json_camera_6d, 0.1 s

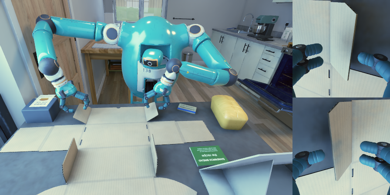R -331 59 769, 30 79 52, 95 -32 -7, 52, tips 0 -34 134, 12 36 135, -12 36 135. L 39 51 807, -37 82 44, 92 26 28, 53, tips 0 34 135, 12 -36 136, -12 -36 136. Base. Camera 498, 4 -86 -50
{"right": {"position": [-0.331, 0.059, 0.769], "rotation": [-0.110, -0.518, 0.848, 0.946, -0.316, -0.071], "gripper": 0.052, "thumb": [0.000, -0.034, 0.134], "index": [0.012, 0.036, 0.135], "middle": [-0.012, 0.036, 0.135]}, "left": {"position": [0.039, 0.051, 0.807], "rotation": [-0.114, -0.511, 0.852, 0.924, 0.261, 0.280], "gripper": 0.053, "thumb": [0.000, 0.034, 0.135], "index": [0.012, -0.036, 0.136], "middle": [-0.012, -0.036, 0.136]}, "base": [0.000, 0.000, 0.000]}

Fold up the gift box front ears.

{"right": {"position": [-0.324, 0.078, 0.782], "rotation": [-0.110, -0.517, 0.849, 0.947, -0.313, -0.068], "gripper": 0.055, "thumb": [0.000, -0.036, 0.134], "index": [0.012, 0.036, 0.135], "middle": [-0.012, 0.036, 0.135]}, "left": {"position": [0.030, 0.070, 0.818], "rotation": [-0.114, -0.512, 0.851, 0.925, 0.259, 0.280], "gripper": 0.055, "thumb": [0.000, 0.036, 0.135], "index": [0.012, -0.036, 0.136], "middle": [-0.012, -0.036, 0.136]}, "base": [0.000, 0.000, 0.000]}
